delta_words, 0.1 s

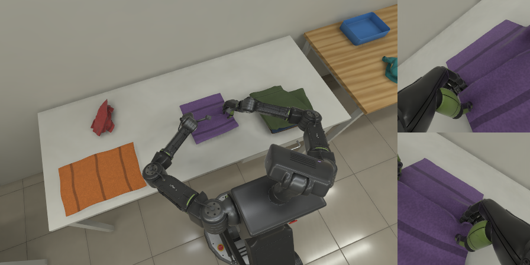R 139 1240 705, -18 97 -15, -42 7 91, 23, tips 15 28 124, 21 66 125, 4 65 125, -13 67 122, -27 68 109. L -60 1238 633, 12 99 -3, 31 -6 -95, 23, tips 15 -28 125, 21 -66 126, 4 -65 125, -13 -66 121, -27 -68 110. Base. Camera 2066, -2 90 43, 100 2 0

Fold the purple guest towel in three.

R left 1 away 3 tipaway 1 open 2t500498500i500502500m500501500r500501500l500502500 L left 1 away 3 tipaway 1 open 2t500501500i500499500m500498500r500498500l500499500 B500500500
